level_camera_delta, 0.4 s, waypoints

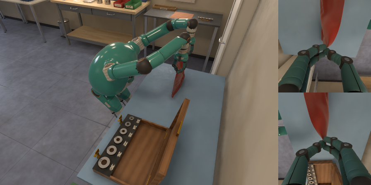R 269 677 970, 1 100 2, 91 0 -41, 0, tips 0 -7 146, 12 5 146, -12 1 145. L 371 679 1205, 0 100 -1, -91 0 41, 0, tips 0 5 145, 12 -3 146, -12 -4 146. Base. Camera 931, 0 67 74, 100 0 0

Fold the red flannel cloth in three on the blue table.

R497500493t500526484i500480489m500484491 L503500508500500500500t500469478i500525485m500524486 B500500500
